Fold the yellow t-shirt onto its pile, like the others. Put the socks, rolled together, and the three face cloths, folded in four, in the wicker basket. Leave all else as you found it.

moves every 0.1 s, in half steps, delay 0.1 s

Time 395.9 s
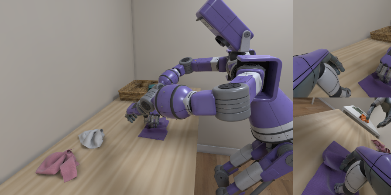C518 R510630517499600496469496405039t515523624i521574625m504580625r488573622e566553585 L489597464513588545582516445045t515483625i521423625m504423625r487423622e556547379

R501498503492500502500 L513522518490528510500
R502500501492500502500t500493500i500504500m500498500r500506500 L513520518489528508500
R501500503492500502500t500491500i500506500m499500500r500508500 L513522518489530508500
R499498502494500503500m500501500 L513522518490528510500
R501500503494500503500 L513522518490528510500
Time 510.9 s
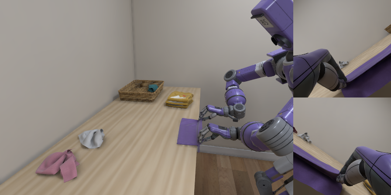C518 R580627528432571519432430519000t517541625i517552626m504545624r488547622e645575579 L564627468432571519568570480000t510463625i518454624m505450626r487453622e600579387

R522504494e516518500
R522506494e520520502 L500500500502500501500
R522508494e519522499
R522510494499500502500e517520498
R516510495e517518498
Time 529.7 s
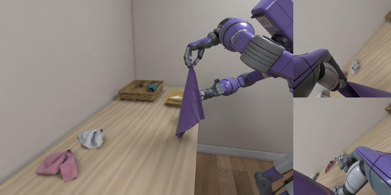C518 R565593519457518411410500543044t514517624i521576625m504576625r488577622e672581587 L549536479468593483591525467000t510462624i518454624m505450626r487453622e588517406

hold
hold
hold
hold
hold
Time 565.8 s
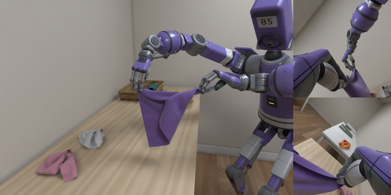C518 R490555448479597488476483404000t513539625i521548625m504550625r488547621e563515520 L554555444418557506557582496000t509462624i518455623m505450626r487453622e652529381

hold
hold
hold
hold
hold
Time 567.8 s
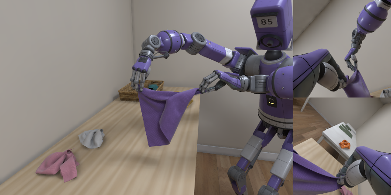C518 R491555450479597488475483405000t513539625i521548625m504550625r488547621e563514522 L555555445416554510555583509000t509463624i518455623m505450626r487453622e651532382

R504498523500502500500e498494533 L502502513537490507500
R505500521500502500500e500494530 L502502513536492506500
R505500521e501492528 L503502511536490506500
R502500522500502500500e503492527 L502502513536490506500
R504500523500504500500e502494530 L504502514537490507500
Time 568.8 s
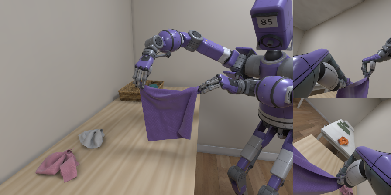C518 R493555461478597489471483406000t513539625i521548625m504550625r488547621e563511538 L556555452409534525541562567000t510463624i518455623m505450626r487453622e638550387

R505500523500504500500e501498528 L503502515536490501500
R504500523e503500524 L503502515536490501500e477546526
R504498523501502498500e503500524 L503502515536492501500e480562528
R506500522501502498500e502502522 L506502515538492502500e485570531
R506500522501504498500e503502524 L506502515538492502500e487570536
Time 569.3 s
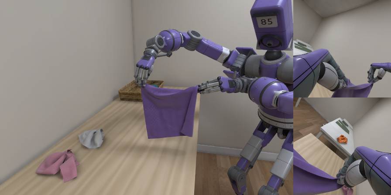C518 R494555467478597490468483407000t513539625i521548625m504550625r488547621e564510545 L557556456407524527535536586000t510463625i518455623m505450626r487453622e631560394

R505500521 L505502516538494502500e491568538
R505500521500502500500 L503502515538494502500e490568543
R506502522501502498500 L503502515538494502500e493568546
R506500522501504498500e503506524 L505502516536494501500e494566552
R505498521e500508525 L505500516536494501500e494562556
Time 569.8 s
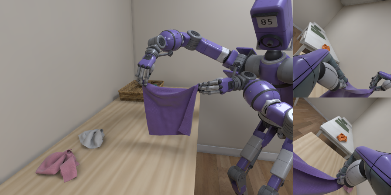C518 R495555473479597491466484407000t513539625i521548625m504550625r488547621e565510551 L558555460405514528529506595000t510463625i518455623m505450626r487453622e629578404

R506502522501502498500e503508524 L505502516538494502500e498562558
R506500522501502498500e504506523 L505502516537496500500e499556561
R506500522e504508525 L507502517538496498500
R506498522498502499500e504506525 L507500517536496497500
R507500524499504497500e504506525 L506500519536496497500
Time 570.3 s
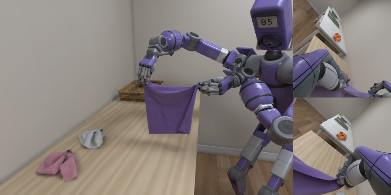C518 R497555479479597492463485408000t513539625i521548625m504550625r488547621e565512557 L559556464404505527525473593000t510463625i518455623m505450626r487453622e628592419

R507502524e505506523 L506502519537498495500
R505500523e504510523 L506502519537500495500
R505502523e504510523 L506502519537500495500
R505502523501502498500e504510523 L506502519536500497500e498512533
R507502524e504510523 L506504519538502498500e497504519
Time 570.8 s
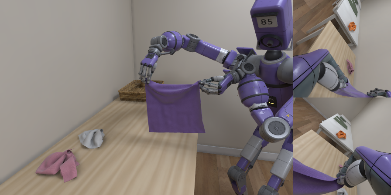C518 R499555485480598492462485409000t513539625i521548625m504550625r488547621e567514564 L561556469404500527522443579000t510463625i518456623m505450626r487453622e626597431

R505502523501502498500e504512523 L507502517538502498500e498502512
R506502522e505512521 L507502517538502498500e505514528
R506502522501502498500e505512521 L507504520537502500500e516530550
R507504524e505514521 L506506522537504500500e524540565
R505502523500502500500e505514521 L507504520537504500500e528538570
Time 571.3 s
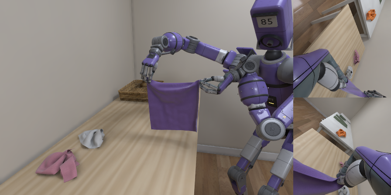C518 R500556491481598493460486410000t513539625i521548625m504550625r488547621e568517570 L562557474404492527523420555000t510462625i518456623m505450626r487453622e627601439

R504502518e503514515 L505502516530502500500e525528559
R502502513e501512510 L505502512522500501500e520518543
R502502505501500498500 Le513510523
hold
L500500500
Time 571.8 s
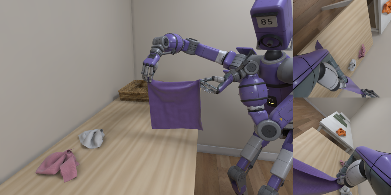C518 R501556495482598493459486410000t513539625i521548625m504550625r488547621e569520573 L563557477405486526523410538000t510462625i518456623m505450626r487453622e633607452

hold
hold
hold
hold
hold
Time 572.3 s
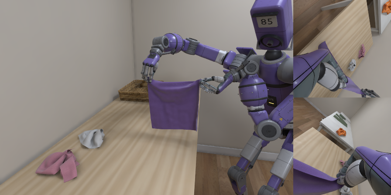C518 R501556495482598493459486410000t513539625i521548625m504550625r488547621e569520573 L563557477405486526523410538000t510462625i518456623m505450626r487453622e633607452

hold
hold
hold
hold
hold
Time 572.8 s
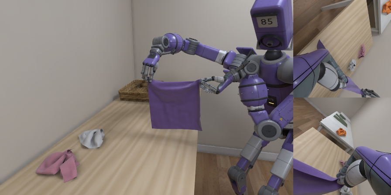C518 R501556495482598493459486410000t513539625i521548625m504550625r488547621e569520573 L563557477405486526523410538000t510462625i518456623m505450626r487453622e633607452

hold
hold
hold
hold
hold
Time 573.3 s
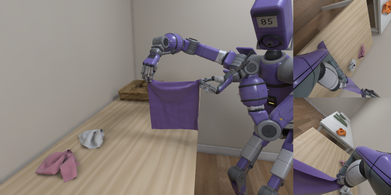C518 R501556495482598493459486410000t513539625i521548625m504550625r488547621e569520573 L563557477405486526523410538000t510462625i518456623m505450626r487453622e633607452

hold
hold
hold
hold
hold
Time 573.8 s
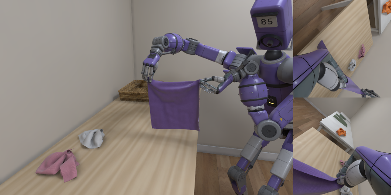C518 R501556495482598493459486410000t513539625i521548625m504550625r488547621e569520573 L563557477405486526523410538000t510462625i518456623m505450626r487453622e633607452

hold
hold
hold
hold
hold
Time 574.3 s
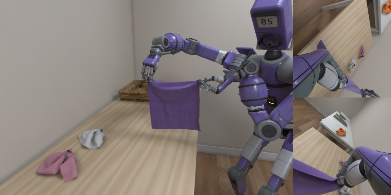C518 R501556495482598493459486410000t513539625i521548625m504550625r488547621e569520573 L563557477405486526523410538000t510462625i518456623m505450626r487453622e633607452

hold
hold
hold
hold
hold
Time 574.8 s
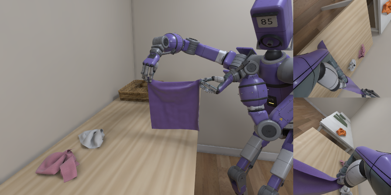C518 R501556495482598493459486410000t513539625i521548625m504550625r488547621e569520573 L563557477405486526523410538000t510462625i518456623m505450626r487453622e633607452

hold
hold
hold
hold
hold
hold
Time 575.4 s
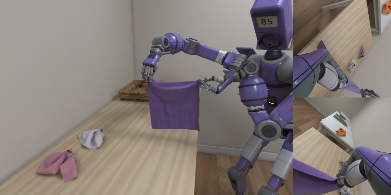C518 R501556495482598493459486410000t513539625i521548625m504550625r488547621e569520573 L563557477405486526523410538000t510462625i518456623m505450626r487453622e633607452

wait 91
L500502500
R499506502501502503500 L500512500
R497514501502504505500e499512506 L501524498
R489526496502506505500e493522501 L496536495
R478534490e488518489 L490544490e540528490
R467532482501502503500 L475538479e532520488
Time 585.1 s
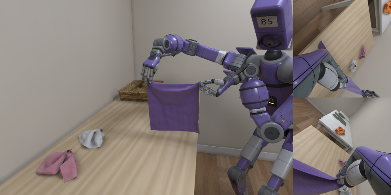C518 R500559495479598495457486411000t513539625i521548625m504550625r488547621e568522574 L563561477405486526523410538000t510462625i518456623m505450626r487453622e637610450

R463524473498500504500 L464526469e517508477
R462520465 L460520464e506500469
R461520463496500503500 L460518460e503498465
R465520460496500503500 L466518458e504498463
R470522459496500503500 L471520457e509500464
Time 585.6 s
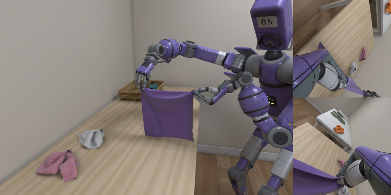C518 R491566487478597494457484411000t513539625i521548625m504550625r488547621e563524564 L554569470405486526523410538000t510463625i518456623m505450626r487453622e641612444

R476526457496500503500 L475522454501502498500
R480526457494500503500 L479522454500500496500e511504483
R483530456493498505500 L483524452498500495500e512504486
R486528458 L487524454498500495500e513502480
R491524463495500504500 L492518461
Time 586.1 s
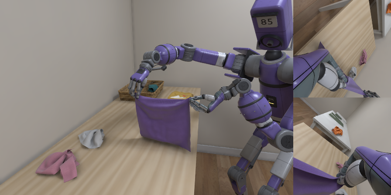C518 R485572476476596489458479412000t513539625i521548625m504550625r488547621e559528554 L548575458404489527521410538000t510463625i518456623m505450626r487453622e644613438

R495516472 L497512473499500497500
R498510487496500503500 L500508484
hold
hold
hold
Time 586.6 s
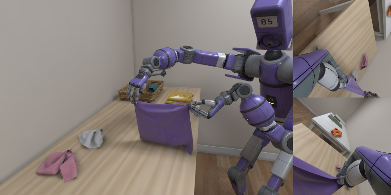C518 R483576470474595486459476412000t513539625i521548625m504550625r488547621e557531550 L547578452404491527519410539000t510463625i518456623m505450626r487453622e645613435

hold
hold
hold
hold
hold
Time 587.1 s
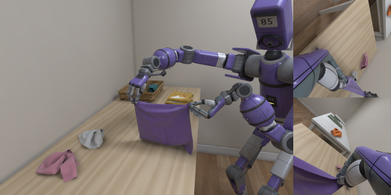C518 R483576470474595486459476412000t513539625i521548625m504550625r488547621e558531550 L547578452404491527519410539000t510463625i518456623m505450626r487453622e645613435

hold
B502502500
B508508500
B516516500
B524524500
B530529501
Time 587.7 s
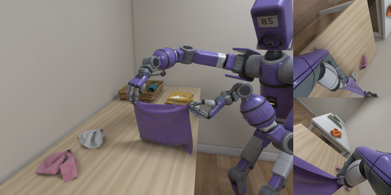C518 R482576467473595486459476412000t513539625i521548625m504550625r488547621e556531546 L546577449404491527520410539000t510463625i518456623m505450626r487453622e644613431

B532531501
B531531501
B528529501
B524524501
B517516500
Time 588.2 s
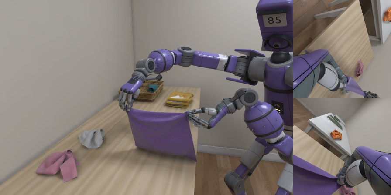C518 R476576444474595486459476412000t513539625i521548625m504550625r488547621e550531524 L539578426404491527519410539000t510463625i518456623m505450626r487453622e638613409

B508507500
hold
R502498505
hold
hold
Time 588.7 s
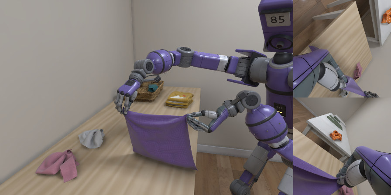C518 R475576438474595486459476412000t513539625i521548625m504550625r488547621e548531518 L538578420404491527519410539000t510463625i518456623m505450626r487453622e637613403

hold
hold
hold
L500500500
hold
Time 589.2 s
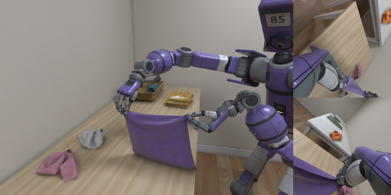C518 R475576438474595486459476412000t513539625i521548625m504550625r488547621e548531518 L538578420404491527519410539000t510463625i518456623m505450626r487453622e637613403

hold
hold
hold
hold
R498506492 L498504492
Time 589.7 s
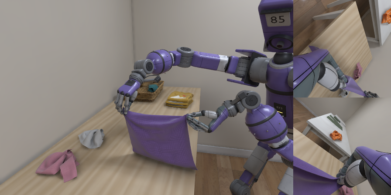C518 R474576438474595486459476412000t513539625i521548625m504550625r488547621e548531518 L538578420404491527519410539000t510463625i518456623m505450626r487453622e637613403

R493512483497500501500 L494510481499500497500
R490518472495500502500 L490518469498500495500
R487524465494498503500 L487524461498500495500
R485528460494498503500 L488528459498500495500
R485528460494500503500 L488528459499500493500
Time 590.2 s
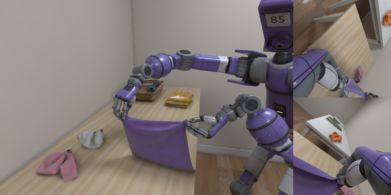C518 R472580432473595483460473413000t513539625i521548625m504550625r488547621e547534513 L535582413404494526516410539000t510463625i518456623m505450626r487453622e637612401

R487530461493500505500 L488528459499502493500e505494473
R488532464493498505500 L488528459498502495500e506492472
R488532464493498505500 L489530462497500494500e506494476
R488530464493498505500 L491530463498500492500
R489532462493498505500 L491532463498500492500
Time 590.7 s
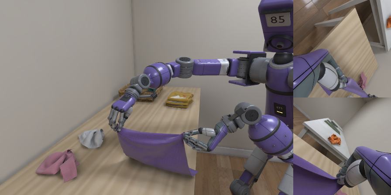C518 R469588421470592477462466414000t513539625i521548625m504550625r488547621e546542503 L532590403404500527511409541000t510463625i518456623m505450626r487453622e639611395

R488532464493500505500 L491532463498500492500
R490534465491500504500 L491532463499500490500
R490534467491498504500 L491530466499500490500
R492528473493498505500 L493526471498500492500
R494522481 L495522479
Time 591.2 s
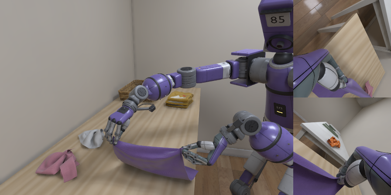C518 R466597412467589470465458416000t513539625i521548625m504550625r488547621e548553492 L529598394404508527504409542000t510463625i518456623m505450626r487453622e640610391

R498512492 L499512490499500497500
R499504497
hold
hold
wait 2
R501500494495502502500 L503500495
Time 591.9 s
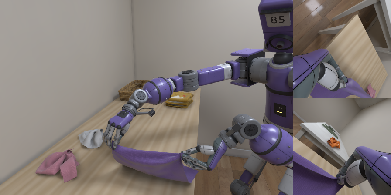C518 R466599410466589469465457417000t513539625i521548625m504550625r488547621e549556487 L529600392404510527503410543000t510463625i518456623m505450626r487453622e640609390

R504500484492502502500 L505500487498500499500
R505504473486504504500 L509500480
R507504463483504507500 L510500474499500497500e511494481
R509506459481504506500 L511502472e512494479
R509504459481506506500 L511502472e511494481
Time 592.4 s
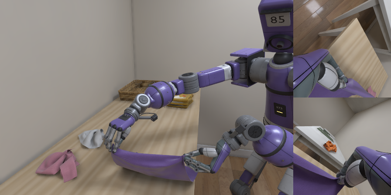C518 R467599404462584461465448423000t513539625i521548625m504550625r488547621e550559486 L530600388404512527501410544000t510463625i518456623m505450626r487453622e641609388

R509504459480506507500 L511502472
R508502461480506507500 L511500472499500497500
R508504461481504506500 L511500472
R507504463483504507500 L511500472
R506504469485504506500 L510502478
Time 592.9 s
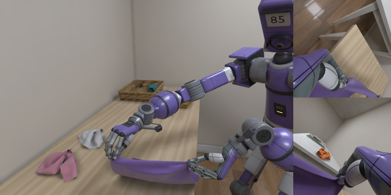C518 R469599393456574449464433434000t513539625i521547625m504550625r488547621e554567479 L533601380405513527500410544000t510463625i518456623m505450626r487453622e643607383

R504504477488504505500 L507502483499500497500
R502504488
L502498496500500500500
hold
L502500501
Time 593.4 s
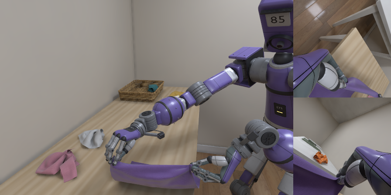C518 R469600388453569445465428440000t513539625i521547625m504550625r488547621e558568471 L534601378405514527499410544000t510463625i518456623m505450626r487453622e645607382

R500498500
hold
hold
hold
R499500502
R499500511502500501500 L503502504499500497500
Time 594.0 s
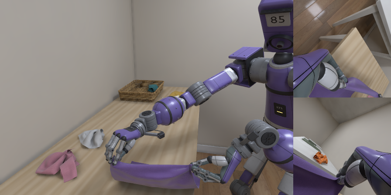C518 R470600388453569445465428440000t513539625i521547625m504550625r488547621e558569471 L534601378405514527499410544000t510463625i518456623m505450626r487453622e645607382

R505504521504496500500 L505506507
R510510535506494501500 L507510513498500495500
R513514543509492500500 L509514516498500495500
R515518547509490500500 L510516519498500495500
R515518547507490499500 L509520521498500492500
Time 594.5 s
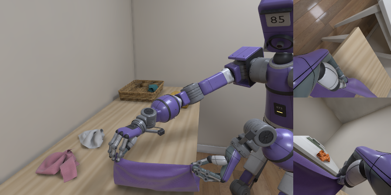C518 R471602396455572447468432434000t513539625i521548625m504550625r488547621e554573485 L535603381405517526496411545000t510463625i518456623m505450626r487453622e645608383

R515522547504492500500 L511520522498500492500
R516520545503494499500 L510516524498500492500
R516522545 L511520526499502493500
R514522544500496500500 L511520526499502493500e500516530
R515526543 L511522526498500492500e500516534
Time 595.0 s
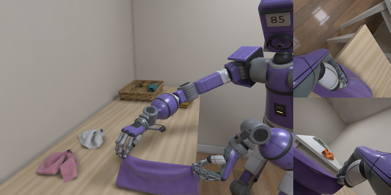C518 R476607408458574447471434431000t513539625i521548625m504550625r488547621e552575501 L538609387407524527490412547000t510463625i518456623m505450626r487453622e646610385

R514526542500496500500 L510520528498500492500e500512525
R514528542500496500500 L510524531498500492500e503508515
R515530540 L512526532498500492500
R515530540 L510524531498500492500
R516532538 L511526529498500492500e504502502
